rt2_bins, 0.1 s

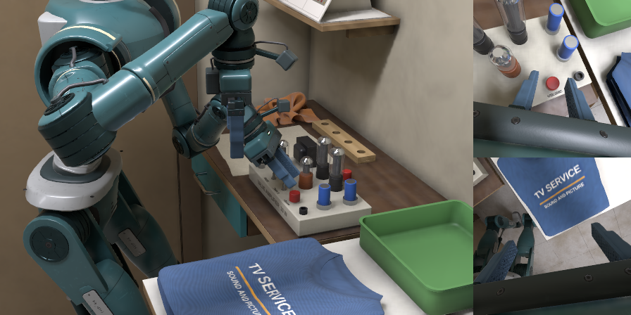R 330 -330 1119, 0 1 -100, 16 -99 -1, 110. L 414 -20 900, 64 -6 -76, -11 -99 -1, 40. Base. Camera 457 -1409 1567, -10 91 -41, 99 11 -1

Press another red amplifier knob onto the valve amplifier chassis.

0 128 128 128 128 128 128 0 124 139 136 127 127 125 163 128 128 128
